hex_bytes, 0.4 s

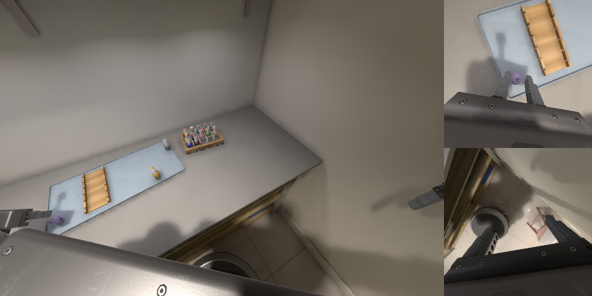R 565 386 140, 0 100 0, 98 0 -18, 110. L -621 526 173, -1 90 43, 100 0 3, 31. Base. Head 10 48. Camera 614, 0 74 67, 100 0 0

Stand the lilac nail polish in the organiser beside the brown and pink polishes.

8008008008008008000007C17F7898800800800B8F800800800800800
